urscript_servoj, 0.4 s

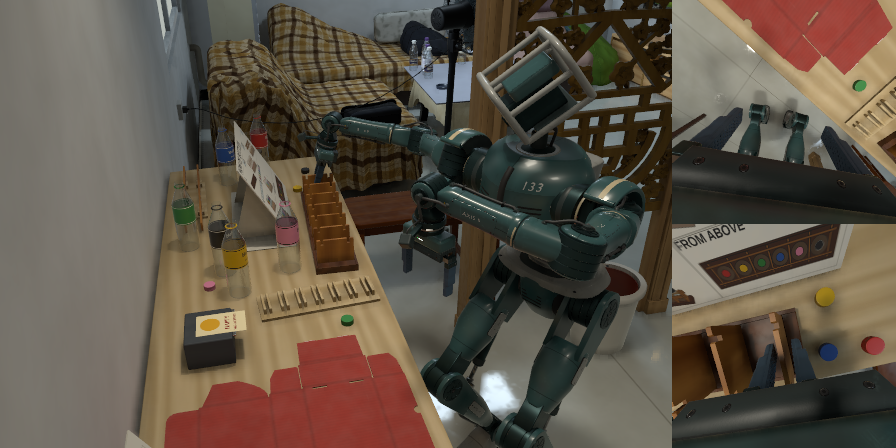R joints 112 123 -95 70 -99 82 -23, 125 -782 74, 25 -15 -96, -50 -87 0, 22. L joints 105 19 -86 97 105 -97 79, 413 25 206, 0 0 -100, 0 -100 0, 110. Torso joints 298. Base. Camera 1241 824 971, -52 -71 -48, -79 61 -4
servoj([1.9502, 2.1435, -1.6634, 1.2203, -1.7271, 1.4360, -0.4100]) # right
rq_move(203) # right
servoj([1.8308, 0.3403, -1.4976, 1.6964, 1.8362, -1.6955, 1.3837]) # left
rq_move(0) # left
set_torso([0.298])
set_base([0.000, 0.000, 0.0000])

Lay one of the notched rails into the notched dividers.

servoj([1.9352, 2.1228, -1.5720, 1.2178, -1.7469, 1.5211, -0.3862]) # right
set_base([0.000, 0.000, -0.0001])
